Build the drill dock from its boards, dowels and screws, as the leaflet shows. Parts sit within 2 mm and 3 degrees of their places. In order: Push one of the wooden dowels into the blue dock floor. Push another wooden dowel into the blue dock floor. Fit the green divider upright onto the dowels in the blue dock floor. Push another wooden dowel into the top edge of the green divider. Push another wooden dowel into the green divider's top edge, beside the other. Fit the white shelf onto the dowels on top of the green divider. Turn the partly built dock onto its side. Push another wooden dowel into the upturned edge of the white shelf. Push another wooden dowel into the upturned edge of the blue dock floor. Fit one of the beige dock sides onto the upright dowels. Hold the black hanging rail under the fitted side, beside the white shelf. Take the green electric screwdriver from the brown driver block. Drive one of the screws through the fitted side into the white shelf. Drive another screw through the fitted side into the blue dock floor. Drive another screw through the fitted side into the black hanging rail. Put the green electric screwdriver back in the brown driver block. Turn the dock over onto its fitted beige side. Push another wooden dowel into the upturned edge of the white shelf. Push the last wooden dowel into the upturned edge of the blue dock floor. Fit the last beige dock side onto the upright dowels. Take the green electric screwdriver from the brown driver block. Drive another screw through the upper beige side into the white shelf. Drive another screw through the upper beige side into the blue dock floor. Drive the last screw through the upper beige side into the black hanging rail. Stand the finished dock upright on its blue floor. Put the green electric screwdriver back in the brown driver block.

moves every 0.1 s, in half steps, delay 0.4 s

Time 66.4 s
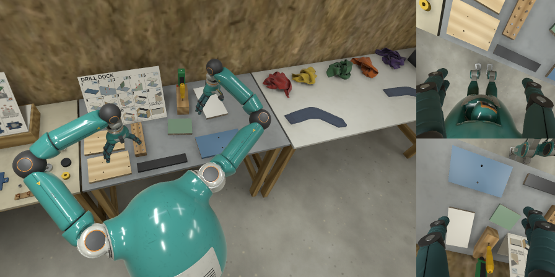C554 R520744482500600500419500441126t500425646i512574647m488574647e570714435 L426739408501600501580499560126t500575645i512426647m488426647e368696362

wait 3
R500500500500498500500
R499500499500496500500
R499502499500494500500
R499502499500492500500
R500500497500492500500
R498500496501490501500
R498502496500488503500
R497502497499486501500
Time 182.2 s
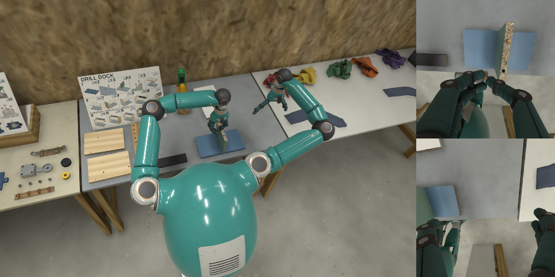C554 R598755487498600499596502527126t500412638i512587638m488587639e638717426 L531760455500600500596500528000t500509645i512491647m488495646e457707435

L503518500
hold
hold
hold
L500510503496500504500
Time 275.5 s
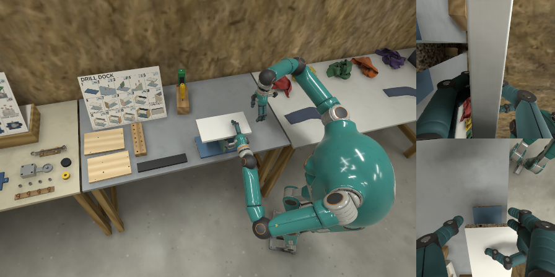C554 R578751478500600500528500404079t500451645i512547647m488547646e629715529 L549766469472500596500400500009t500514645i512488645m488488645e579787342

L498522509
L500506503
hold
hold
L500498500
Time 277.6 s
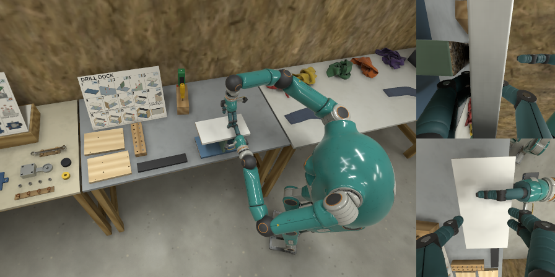C554 R539752465500600500531499405079t500451645i512547647m488547646e604713500 L548772471469502595501400503009t500514645i512488645m488488645e586796348

R500536500
R500526500
R500514500
hold
hold
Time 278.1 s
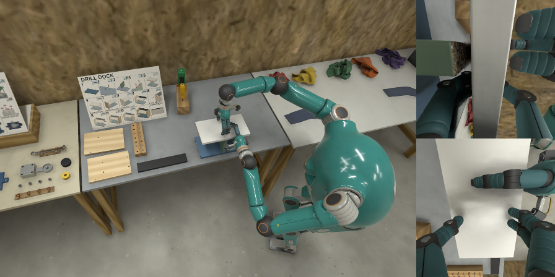C554 R534764464500600500532500405079t500451645i512547647m488547646e600720496 L548772471469502595501400502009t500514645i512488645m488488645e586796347

R500514500 L500502500500500500500t500480491i500523488m500516493
R500518500 Lt500499500i500501500m500501500
R500520500 Lt500501500i500499500m500499500
R500524500 L500502500t500502500i500498500m500498500
R500528500m500501501 L500504500t500503499i500498499m500497499
R500530503t500501501i500501501 L503504494t500508500i500492500m500492500
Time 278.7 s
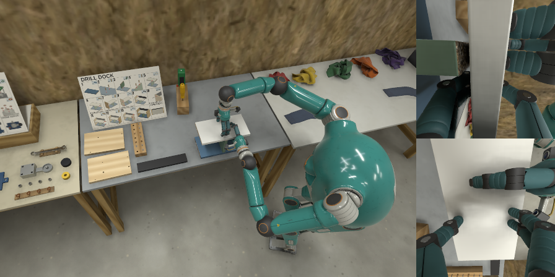C554 R534766464500600499532499405079t500451645i512547646m488547646e600721497 L548773471469502595501400502010t500515645i512488645m488488646e586797347

R500534503m500502501 L507504477t500512500i500486500m500486500
R499536501i500502501 L510504458i500488501m500489501
R499538501e500508503 L515502441i500493500
R500540503t500502501 L520500432i500498500
R500540503 L518500435
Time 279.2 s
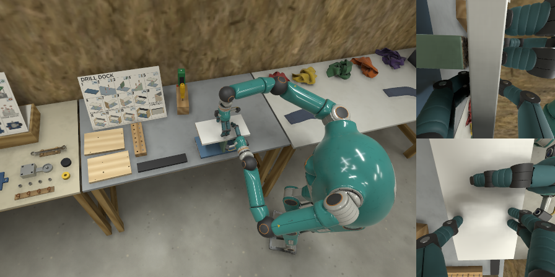C554 R534767464499600498532499405079t500451645i512547646m488547646e601722497 L549773469469502595501400502023t500521645i512481646m488481646e586797347

R499542501m500503501 L515500447
L509500463e506490457
Ri500503501 L504500477e503490470
L499502489
hold
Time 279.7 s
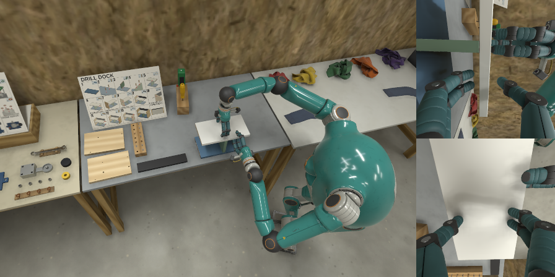C554 R534767464499600499532499405079t500451646i512547646m488547646e601721498 L554773453468502595501400503040t500529645i512472646m488473647e591799332

Rt500503500
Rm500504501
L496500502
hold
L493500502
Ri500503502 L490502502
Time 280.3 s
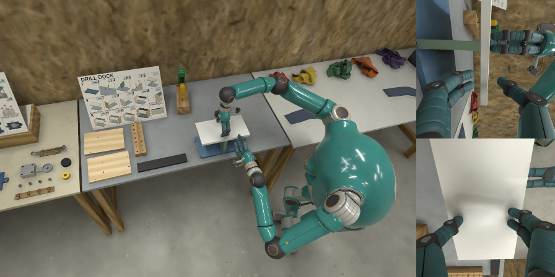C554 R534767464499600499532499405079t500451646i512547646m488547646e601721498 L556773448469502595502400503040t500529645i512472646m488473647e593798325

L493502502
R500540500
hold
hold
R500540500510500501500t500500501i500506501m500507500
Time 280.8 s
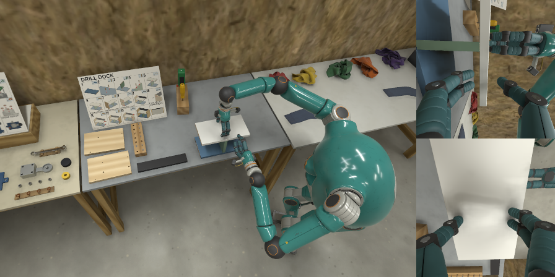C554 R534767464499600498532499405079t500451645i512547646m488547646e601721498 L555773448469502595502400502040t500529645i512472646m488473647e592798325

R500540500517500502500
R499540501517502502500t500498501i500506501m500507500
R500542500517500502500t500498500
Ri500505502m500506501
R500542500511500499500t500499499i500505502
R500544500503500497500
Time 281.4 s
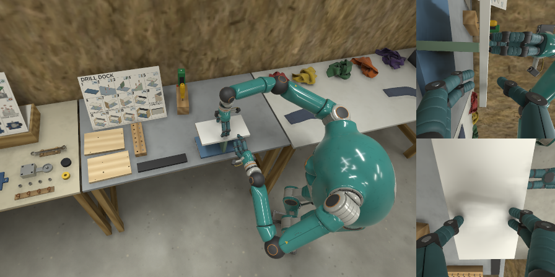C554 R534767464498600501531501405080t500451646i512549646m488549646e601721497 L555773448469502595502400503040t500529645i512472646m488473647e592798325

R500542500496500496500
R500540497493500493500m500507501
R500540497488500492500i500507501m500501500
R500540500490500493500t500505502i500503500m500501500
R500538503t500519501i500488499m500490500
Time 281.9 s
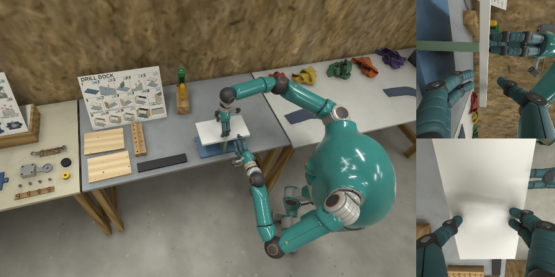C554 R534767464498600500531500405082t500449646i512549646m488549646e601721498 L555773448469502595502400503040t500529645i512472646m488473647e592798325

R500534503500498497500t500536497i500473497m500477499
R499528501507498498500t500552489i500461493m500464496
R499518501504500498500i500465494m500468496
R498506511504502498500t500482503i500508501m500498500
R499492510t500459509i500529504m500519502
